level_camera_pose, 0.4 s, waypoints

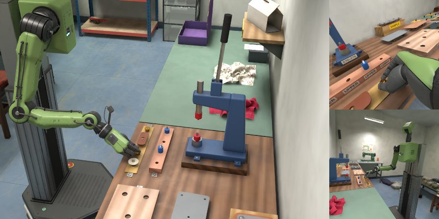R -113 1020 1275, 66 69 30, 42 0 -91, 2, tips 15 33 125, 16 58 126, 6 43 74, -10 40 66. Base. Camera 1053, 0 54 84, 100 0 0
R472755569566569530542500409002t500500500i500500500m500500500r500500500 B500500500

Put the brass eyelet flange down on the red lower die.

R472752569565569531543500410000t500507498i501493498m500500495r500500495 B500500499
